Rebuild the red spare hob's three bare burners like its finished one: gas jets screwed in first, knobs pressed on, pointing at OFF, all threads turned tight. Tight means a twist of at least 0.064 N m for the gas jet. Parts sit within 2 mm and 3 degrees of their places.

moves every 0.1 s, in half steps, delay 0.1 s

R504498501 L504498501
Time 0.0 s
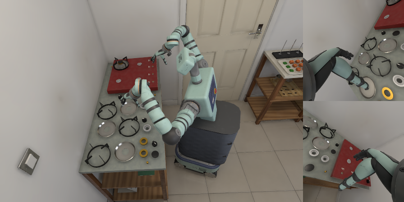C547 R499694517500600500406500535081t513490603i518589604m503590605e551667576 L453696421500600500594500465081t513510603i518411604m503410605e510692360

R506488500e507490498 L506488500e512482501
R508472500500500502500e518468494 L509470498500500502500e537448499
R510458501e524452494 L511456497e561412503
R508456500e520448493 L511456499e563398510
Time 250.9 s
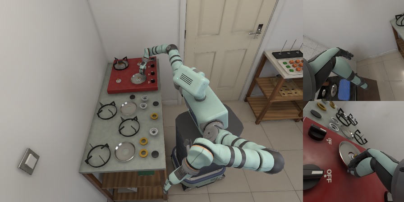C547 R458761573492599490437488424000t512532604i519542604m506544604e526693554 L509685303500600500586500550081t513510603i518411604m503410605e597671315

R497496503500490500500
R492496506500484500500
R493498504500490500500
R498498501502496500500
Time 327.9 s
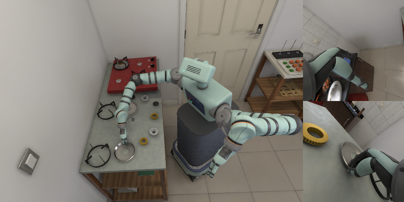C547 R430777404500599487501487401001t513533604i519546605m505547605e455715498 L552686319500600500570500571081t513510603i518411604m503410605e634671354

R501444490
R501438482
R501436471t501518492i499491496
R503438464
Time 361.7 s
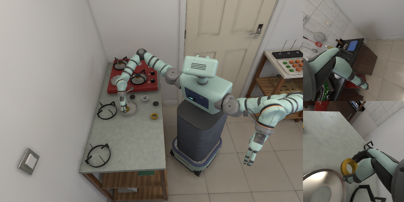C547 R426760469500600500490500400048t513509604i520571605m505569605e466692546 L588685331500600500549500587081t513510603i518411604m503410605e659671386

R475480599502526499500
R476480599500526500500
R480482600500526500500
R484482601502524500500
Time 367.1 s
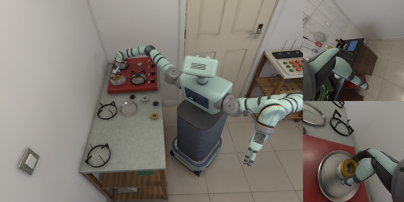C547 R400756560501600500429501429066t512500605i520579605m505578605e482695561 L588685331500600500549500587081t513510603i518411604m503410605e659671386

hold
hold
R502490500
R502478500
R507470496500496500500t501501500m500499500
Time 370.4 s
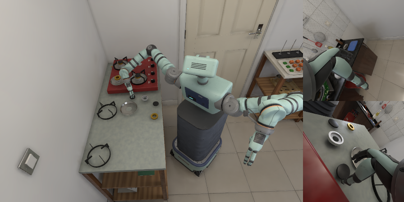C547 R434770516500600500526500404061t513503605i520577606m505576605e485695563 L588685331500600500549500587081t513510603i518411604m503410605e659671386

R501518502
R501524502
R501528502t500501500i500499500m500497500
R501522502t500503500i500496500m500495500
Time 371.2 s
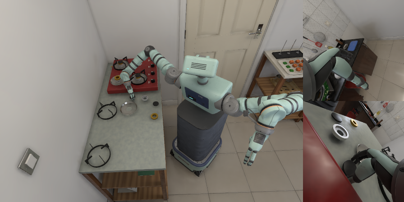C547 R434778517500600500526500404053t513506605i520572606m505570605e482695561 L588685331500600500549500587081t513510603i518411604m503410605e659671386

Rt500503500i500496500m500495500
Ri500496500m500495500
Rt500498500i500495500m501500500
Ri500495500
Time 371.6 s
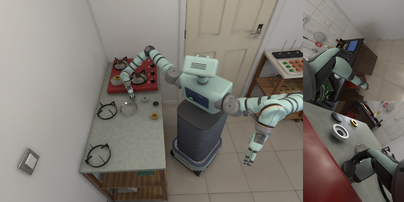C547 R434778517500600500526500404047t513507605i520567606m505566606e482695561 L588685331500600500549500587081t513510603i518411604m503410605e659671386

Ri500495500m500501500
Rt500509499i499497499m500495499
Rt501520498i499494499m499490498
R502494500t502527496i499490498m499487497
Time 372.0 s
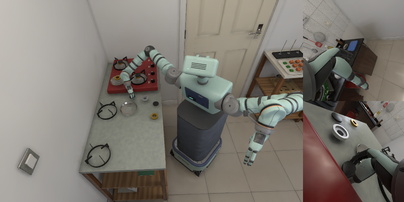C547 R434778517500600500526500404045t513507605i520565605m506565605e482695561 L588685331500600500549500587081t513510603i518411604m503410605e659671386

R502484500t502524496i499489498m500489497
R502474500500504500500t502526495i499485497m500486496
R502460500500510500500
R504446501500516500500
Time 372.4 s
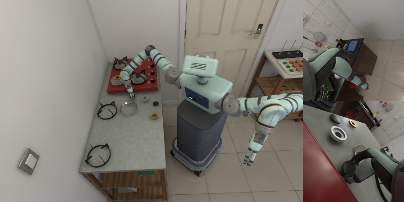C547 R434775517500600500524500403043t513509605i521564605m505564605e483695562 L588685331500600500549500587081t513510603i518411604m503410605e659671386

R503432503500524500500
R499424504500528500500
R493418513500532500500e540490514
R484416523500534500500e536492511
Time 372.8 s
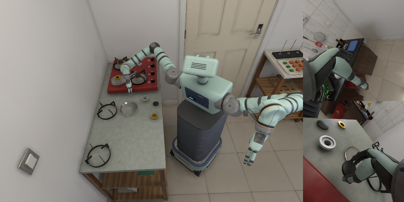C547 R433760518500600500505500400043t513509605i521564605m505564605e492692565 L588685331500600500549500587081t513510603i518411604m503410605e659671386

R472426538498534500500
R462442552498534500500
R455460563500534500500
R450474568500534500500
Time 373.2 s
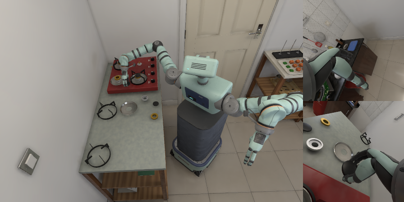C547 R426745527500600500479500402043t513509605i521564605m505564605e498690567 L588685331500600500549500587081t513510603i518411604m503410605e659671386

R447486571500534500500e485504496
R448494573502534500500e479510495
R448498573501534502500
R447498571501534502500
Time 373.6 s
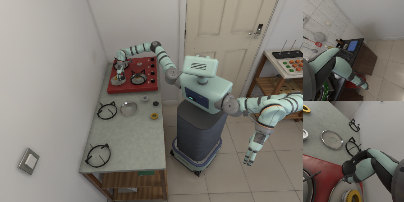C547 R414743543501600500454500411043t513509605i521564605m505564605e494690566 L588686331500600500549500587081t513510603i518411604m503410605e659671386

R450498566502532500500
R458502559502528500500
R465506549501524502500
R474510537501518502500
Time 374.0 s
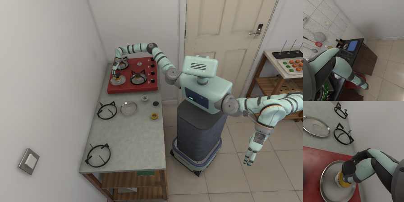C547 R403744556501600499435500424043t513509605i521564605m505564605e487691562 L588685331500600500549500587081t513510603i518411604m503410605e659671386

R486514521502510500500
R499516506
R502508500
hold
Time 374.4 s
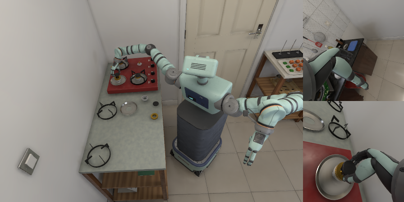C547 R400747560500600500430500429043t513509605i521564605m505564605e484692561 L588685331500600500549500587081t513510603i518411604m503410605e659671386

hold
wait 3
R500508498
R499520498
R499522498
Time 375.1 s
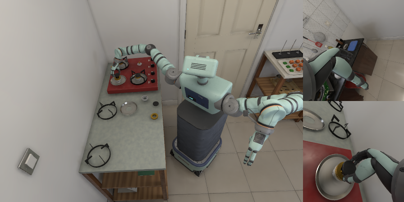C547 R400748560500600500430500429043t513509605i521564605m505564605e483692561 L588685331500600500549500587081t513510603i518411604m503410605e659671386

R500516498e498512501
R502506500
hold
R504496501
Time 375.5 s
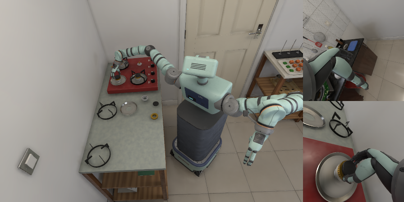C547 R399753559500600500430500428043t513509605i521564605m505564605e482695561 L588685331500600500549500587081t513510603i518411604m503410605e659671386

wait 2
Rt501520497i498489498m500490497
Rt500507500i499496500m500496500
Rt500499500i500501500m500501500
Rt500499500i500501500
Rt500499500i500502500m500502500
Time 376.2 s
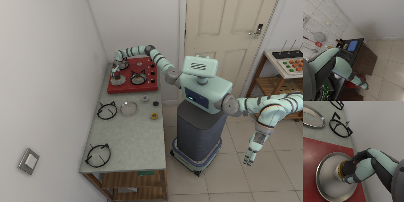C547 R399753560500600500430500429045t513507605i521565606m505564605e483694561 L588685331500600500549500587081t513510603i518411604m503410605e659671386

Rt500499500i500502500m500502500
Rt500496500i500507500m500507500
Rt500495500i500509500m500509500
Rt500498500
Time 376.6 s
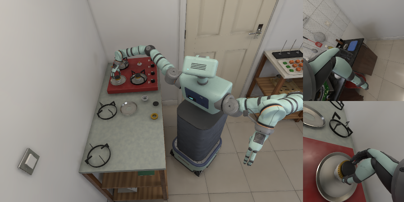C547 R399753560500600500430500429051t513505605i521568606m505568605e483694561 L588685331500600500549500587081t513510603i518411604m503410605e659671386

Ri499503500
Rt500501500
Rt500501500
R502494500
R502484500
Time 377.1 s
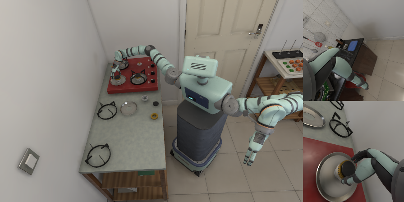C547 R399753560500600500430500429060t513503605i520575606m505575605e483694561 L588685331500600500549500587081t513510603i518411604m503410605e659671386

R501474496t500502500i500499500m500497500
R497468481t500507500i500493500m500492500
R489470462t500511500i500490500m500488500
R481482439t500511500i500490500m500488500
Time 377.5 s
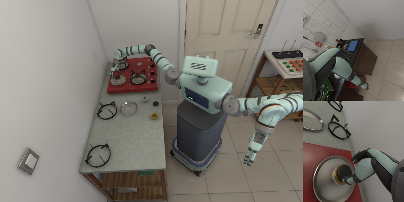C547 R398748557500600500430500429051t513507605i520571606m505570605e483693561 L588685331500600499549500587081t513510603i518411604m503410605e659671386

R473494421t500510500i500489500m500489500
R469502411t500510500i500494500m500494500
R468506407t500503500i500494500m500496500
R469506403t500504500
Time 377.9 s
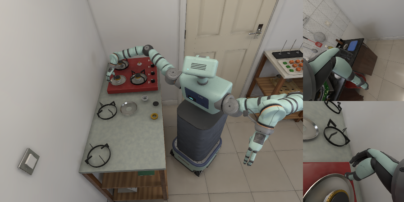C547 R392748539501600500430501429027t513519605i520560606m505558606e479691557 L588685331500600500549500587081t513510603i518411604m503410605e659671386

R469506403500498502500t500505499i500495499m500496499
R469508405t500502500i500499500m500500499
R469508405m500501500
R469508405i500501500
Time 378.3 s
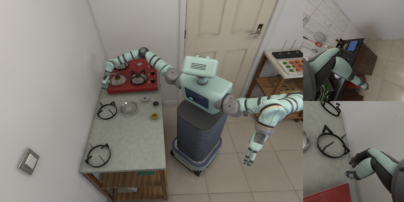C547 R385750517500600500431500428021t513522605i520556606m505556605e470692550 L588685331500600500549500587081t513510603i518411604m503410605e659671386

R469508405
R471508412
R474510423e460508446
R479512437
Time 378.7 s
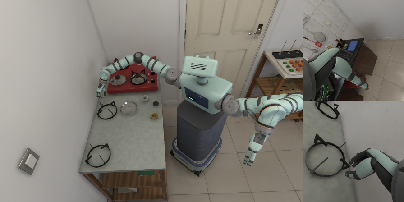C547 R377753497501600500431501428022t513522605i520556605m505557605e461695540 L588685331500600500549500587081t513510603i518411604m503410605e659671386

R486512451500498502500
R494518476
R498516493
R502508500
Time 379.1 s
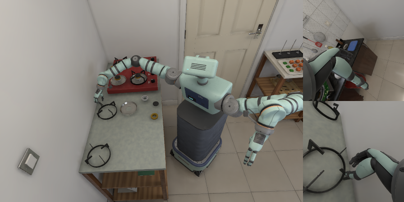C547 R374757488500600500431500427022t513522605i520556605m505557605e455696532 L588685331500600500549500587081t513510603i518411604m503410605e659671386

hold
hold
hold
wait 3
R501508502
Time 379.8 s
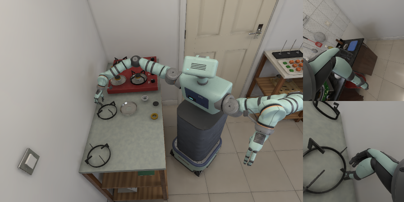C547 R374758488500600500431500427022t513522605i520556605m505557605e455697531 L588685331500600500549500587081t513510603i518411604m503410605e659671386

R501518502
R501526502
R501528502t500504500i500497500m500497500
R504522501t500506500i500495500m500495500
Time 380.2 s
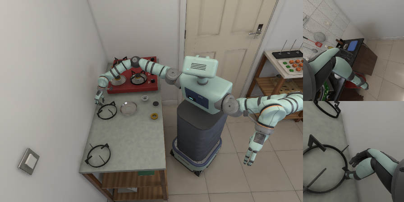C547 R374762488500600500431500427022t513522605i520556605m505557605e455698531 L588685331500600500549500587081t513510603i518411604m503410605e659671386

R504514501t500506500i500495500m500495500
Rt500506500i500495500m500495500
Rt500506500i500495500m500495500
Rt500506500i500495500m500495500
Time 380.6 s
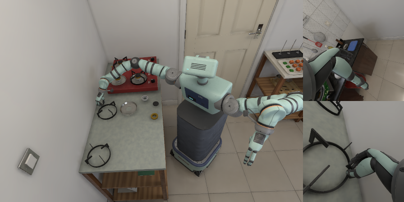C547 R374766488500600500431500427011t513528605i520551605m505551605e454699531 L588685331500600500549500587081t513510603i518411604m503410605e659671386

Rt500506500i500494500m500495500
Rt500506500i500494500m500495500
Rt500503499i500497499m500498499
Rt502520491i497490495m499492495
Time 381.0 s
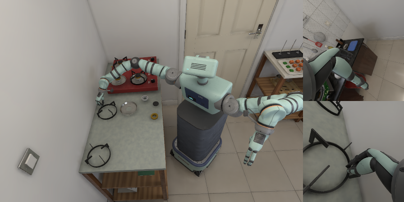C547 R374766488500600500431500427001t513532606i521546606m505546606e454699531 L588685331500600500549500587081t513510603i518411604m503410605e659671386

R502498500t505536478i495482490m499484489
Rt508545465i494477485m498479485
Rt508543467
R502494500t508543467i494476486m499479486
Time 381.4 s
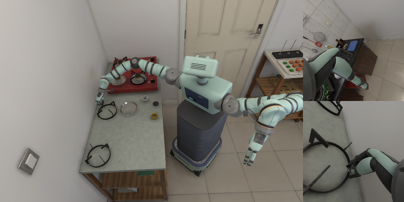C547 R374766488500600500431500427000t513535604i520545605m505545605e454700530 L588685331500600500549500587081t513510603i518411604m503410605e659671386

R502486500
R502474500
R502462499
R504452499
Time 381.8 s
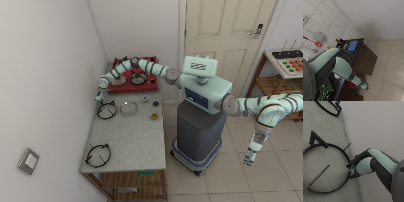C547 R374763488500600500431500427000t513535604i520545606m505545605e454699531 L588685331500600500549500587081t513510603i518411604m503410605e659671386

R504436501
R502428500
R504430501
R504438501
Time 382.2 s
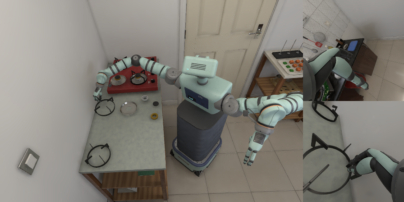C547 R374750488499600500431500427000t513535604i520545606m505545604e456695532 L588685331500600500549500587081t513510603i518411604m503410605e659671386

R502448499
R502458499
R504476501
hold
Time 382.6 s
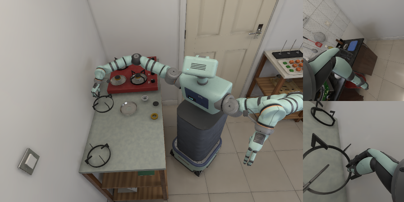C547 R374741488499600500431500427000t513535604i520545606m505545604e457693533 L588685331500600500549500587081t513510603i518411604m503410605e659671386

hold
hold
R502494499
B498498500
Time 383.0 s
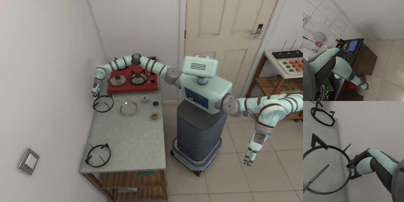C547 R374741488499600500431500427000t513535604i520545606m505545604e457693533 L588685331500600500549500587081t513510603i518411604m503410605e659671386

B490490500
B480480500
Ri493475485 B471471501
R501496519496502499500 B464464501
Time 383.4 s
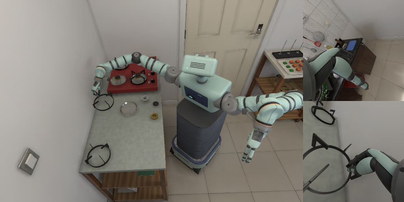C547 R374741495499600501431500427000t513535604i520546606m505545604e457693539 L588686337500600500549500587081t513510603i518411604m503410605e659671393

R501498511 B460460500
B460460500
B463463500
B468469500
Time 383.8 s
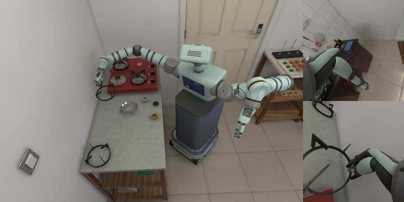C547 R374741522500600499431499428000t513535604i520545606m505545604e457693563 L588685365500600499549501587081t513510603i518411604m503410605e659671416

B476477500
B486486500
hold
hold
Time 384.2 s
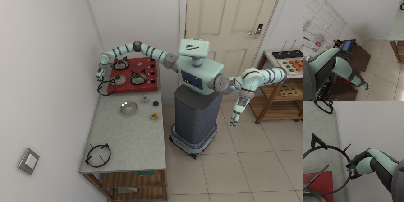C547 R374741534500600499431499428000t513535604i520545606m505545604e456693578 L588685378500600499549501587081t513510603i518411604m503410605e659671431

hold
hold
hold
hold
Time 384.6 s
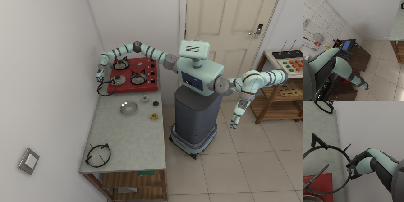C547 R374741533500600500431500428000t513535604i520545606m505545604e456693578 L588686376500600500549500587081t513510603i518411604m503410605e659671431

hold
Rt507542468i493474484m498480487
hold
hold
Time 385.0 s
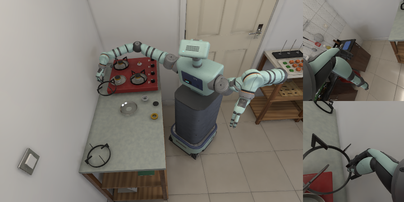C547 R374741533500600500431500428000t513535604i520545606m505545604e456693578 L588685376500600500549500587081t513510603i518411604m503410605e659671432

R507474506496500499500
R509456515495500497500
R519450532493500496500
R528452551493498496500
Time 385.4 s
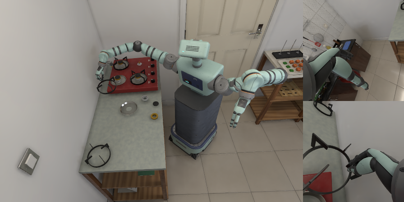C547 R375736535501600497431499428000t513535604i520545606m506545604e457692579 L588685376500600500549500587081t513510603i518411604m503410605e659671432

R537462572491498494500
R544472584489498493500
R547484591489498493500
R546496593489498493500
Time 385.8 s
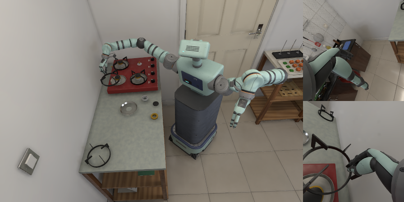C547 R383729551505599491432497427000t513535604i520545606m506545604e464691589 L588685376500600500549500587081t513510603i518411604m503410605e659671432

R541516581489500493500
R535536565489500493500
R522544541491498494500
R511544519495498495500
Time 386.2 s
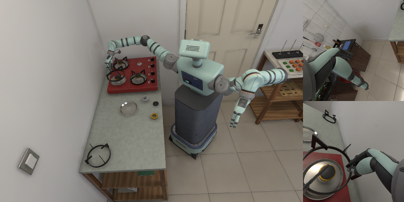C547 R390735567509598483432494427000t513535604i520545606m506545604e472692598 L588685377500600500549500587081t513510603i518411604m503410605e659671431

R504534507497500497500
R503520503e498512501
R504506501e498506500
R504496499e499500498
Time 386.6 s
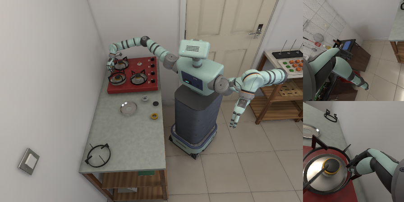C547 R391743569511598481432493427000t513535604i520545606m506545604e472694599 L588685376500600500549500587081t513510603i518411604m503410605e659671431

hold
Rt506542468m498481488
hold
hold
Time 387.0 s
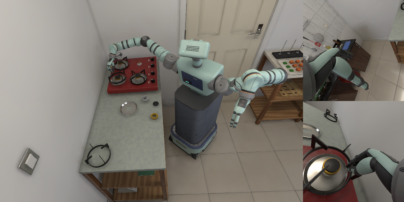C547 R391743569511598481432494427000t513535604i520545606m505545604e472694599 L588685376500600500549500587081t513510603i518411604m503410605e659671431

hold
hold
hold
hold
R504494501
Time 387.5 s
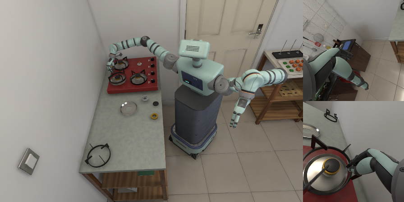C547 R391743569511598481432494427000t513535604i520545606m505545604e472694599 L588685376500600500549500587081t513510603i518411604m503410605e659671431

hold
hold
hold
R504504499504500501500
R506514500505502503500
